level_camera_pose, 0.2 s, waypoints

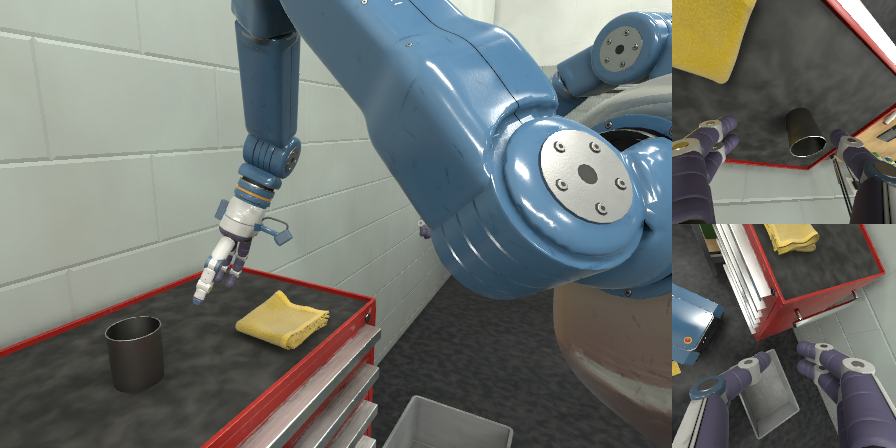R 226 247 886, -53 84 -5, -59 -33 73, 28, tips 0 -23 146, 12 22 146, -12 22 147. L -192 257 615, -40 91 -14, -3 -17 -99, 102, tips 0 60 146, 12 -59 147, -12 -59 147. Camera 389, 0 24 97, 100 -1 0
R556562471447584495441467573028t500500500i500500500m500500500 L452564404460591486497483401102t500500500i500500500m500500500

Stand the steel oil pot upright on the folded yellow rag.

R556562472447584495441466573028 L436564391458591496508499400102i500499500
